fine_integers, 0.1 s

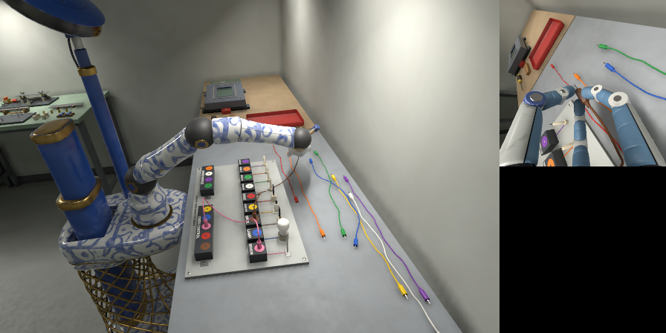R 671 137 114, 16 80 -58, 11 -60 -80, 14, tips 0 -22 147, 11 0 144, -11 0 144. Base. Camera 412 -934 702, 4 85 -52, 99 -9 -7
67077,13714,11374,-21958,-321,-2372,1387,0,-2237,14667,1119,-30,14418,-1124,17,14417,0,0,0

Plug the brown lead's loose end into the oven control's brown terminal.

64298,10767,16582,-21741,-1683,-4089,1157,0,-2253,14672,-871,-223,13332,930,-319,13235,4,9,4
